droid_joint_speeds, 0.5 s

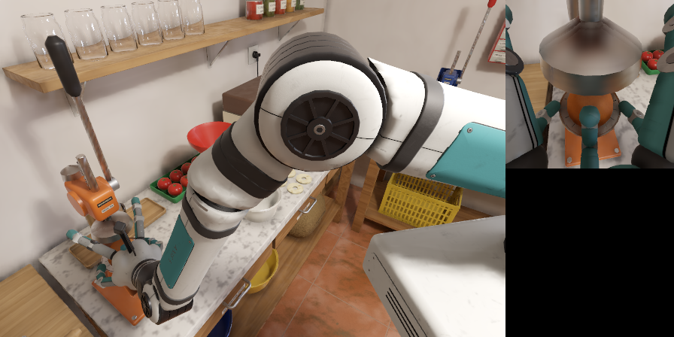R joints -75 67 89 -131 52 -56, 395 666 1070, 76 55 -34, 12 -64 -76, 113, tips 0 -118 127, 112 -36 129, 32 44 147, 12 -17 93, -52 -18 148. Torso joints 938. Camera -75 423 1607, 80 -12 -59, -16 -99 -1

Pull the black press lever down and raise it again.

[-0.07, -0.09, 0.19, 0.02, 0.09, 0.07, 0.29, 0.000, 0.000, 0.000, 0.000, 0.000, 0.000, 0.000, 0.000, 0.000, 0.000, 0.000, 0.000, 0.000, 0.000, -0.002, 0.000]
